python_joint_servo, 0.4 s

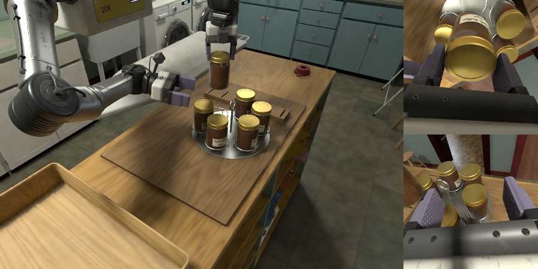R joints 61 37 -117 133 -41 -80 -78, 391 -59 232, 89 42 -16, 43 -90 -1, 87. L joints 85 39 -94 126 83 -87 -144, 392 123 288, -1 1 -100, 79 62 0, 69. Torso joints 601. Base. Camera 837 -653 658, -43 65 -62, 83 56 0
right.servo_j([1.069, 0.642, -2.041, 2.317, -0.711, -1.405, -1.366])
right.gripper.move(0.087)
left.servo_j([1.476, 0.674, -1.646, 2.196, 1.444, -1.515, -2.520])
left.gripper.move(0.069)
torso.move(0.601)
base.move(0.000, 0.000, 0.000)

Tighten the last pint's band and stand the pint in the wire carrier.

right.servo_j([1.068, 0.640, -2.040, 2.315, -0.711, -1.407, -1.366])
left.servo_j([1.337, 0.716, -1.720, 2.180, 1.265, -1.440, -2.413])
left.gripper.move(0.057)
